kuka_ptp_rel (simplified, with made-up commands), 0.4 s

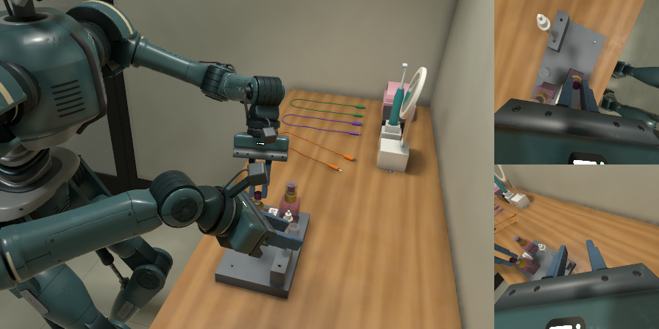R joints 68 62 -68 105 -107 38 8, 585 -217 208, 68 48 -56, 58 -82 1, 37. L joints 66 15 -61 84 -108 91 -25, 501 -14 137, 3 -33 -94, -100 -7 0, 15. Torso joints 365. Base. Camera 625 -741 662, -17 83 -53, 98 21 2

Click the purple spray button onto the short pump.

L: PTP_REL {A1 -0.45, A2 -0.08, A3 -0.38, A4 -0.29, A5 -0.36, A6 -0.64, A7 -0.24}
L: GRIP(9.6)
